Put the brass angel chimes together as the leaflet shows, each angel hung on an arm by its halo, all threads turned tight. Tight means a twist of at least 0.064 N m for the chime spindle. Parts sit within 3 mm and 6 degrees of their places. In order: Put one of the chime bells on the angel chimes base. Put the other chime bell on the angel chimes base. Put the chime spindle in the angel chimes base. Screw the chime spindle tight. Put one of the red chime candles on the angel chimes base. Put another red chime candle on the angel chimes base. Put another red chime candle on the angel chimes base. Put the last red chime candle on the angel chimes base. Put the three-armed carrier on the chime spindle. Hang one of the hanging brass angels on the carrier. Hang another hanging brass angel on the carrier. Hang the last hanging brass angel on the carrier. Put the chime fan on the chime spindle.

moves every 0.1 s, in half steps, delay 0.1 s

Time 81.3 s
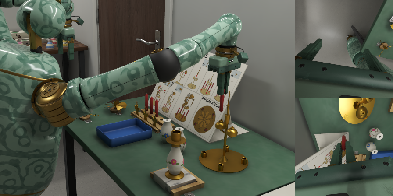C520 R566611559500600501427500432011e511574516 L413612679500600500554500416110e342549665

R546494411499466498500
R543504408497466499500
R537520410497466499500
R529538417499466498500
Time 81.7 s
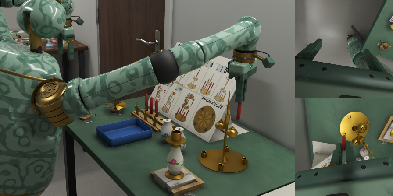C520 R575612540500600500447500415011e511575511 L413612679500600500554500416110e342549665

R518558440500470500500
R509570467500478500500
R504566488499488498500
R499554498
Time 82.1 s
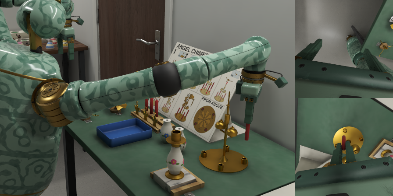C520 R578626531500600500462500407011e512582503 L413612679500600500554500416110e342549665

R498536501
R499522498
hold
R498502501
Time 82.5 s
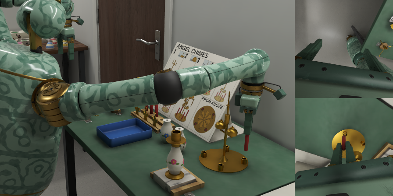C520 R578632530500600500462500408011e513585500 L413612679500600500554500416110e342549665

hold
hold
hold
R499502496
R495506493
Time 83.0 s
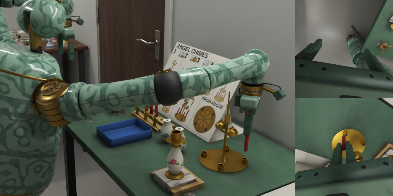C520 R578632531500600500462500408011e513585500 L413612679500600500554500416110e342549665

R495508493
R498508494
R499510498
R497510499
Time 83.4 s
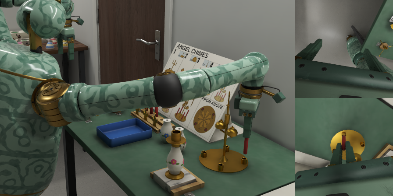C520 R577635530501600500462500408011e512586498 L413612679500600500554500416110e342549665

R497510499
R500510500
R500510500
R500510500
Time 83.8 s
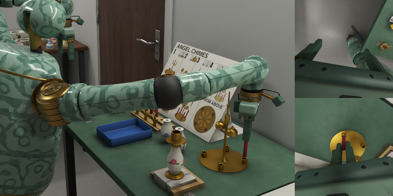C520 R577637530500600500462500408011e513587498 L413612679500600500554500416110e342549665

R499510498
R497510499
R498510501
R500510500
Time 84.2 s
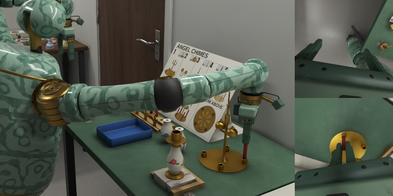C520 R577640529500600500462500408011e513589497 L413612679500600500554500416110e342549665

R500508500
R499508498
R499510498
R500510500
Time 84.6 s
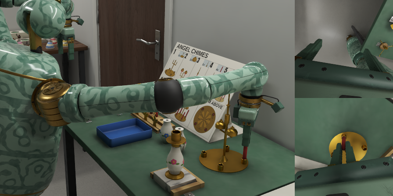C520 R577642529500600500462500408011e513590497 L413612679500600500554500416110e342549665

R500506500
hold
hold
R500500500
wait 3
R500500500500500500510
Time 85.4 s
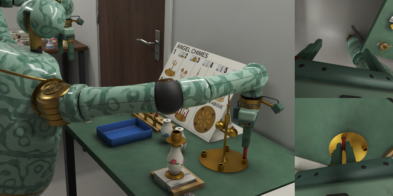C520 R577642530500600500462500408011e513590497 L413612679500600500554500416110e342549665

R500500500500500500508
hold
hold
R499494498
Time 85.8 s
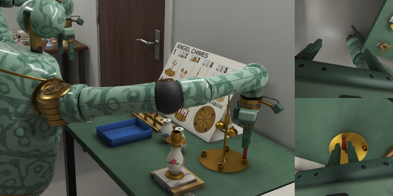C520 R578642530500600500462500408019e513590497 L413612679500600500554500416110e342549665

R497486499
R497472499500500500505
R497454499
R500438500
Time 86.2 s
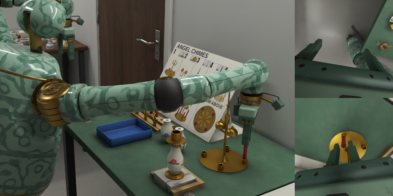C520 R577637529500600500462500408024e513587498 L413612679500600500554500416110e342549665

R500424500
R500414500
R497410499
R493420515
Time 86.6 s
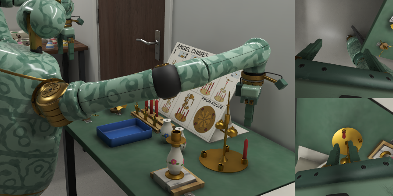C520 R577619530500600500462500408024e511578503 L413612679500600500554500416110e342549665

R483444551
R472470585
R462490599
R454504600
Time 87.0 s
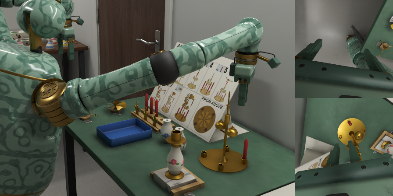C520 R573611543500600500462500408024e511574510 L413612679500600500554500416110e342549665

R449510600
R446512597
R443516594
R438518593
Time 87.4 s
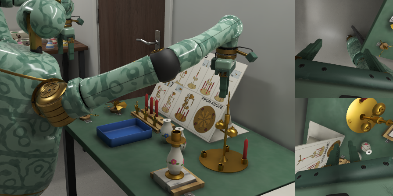C520 R563613564501600499462500408024e511574516 L413612679500600500554500416110e342549665

R435518590
R434520586
R430522583
R428522582
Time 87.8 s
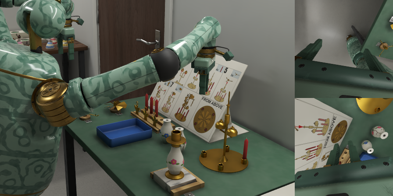C520 R549618584501600499462500408024e511575523 L413612679500600500554500416110e342549665

R425522579
R423524575
R420526572
R420526566
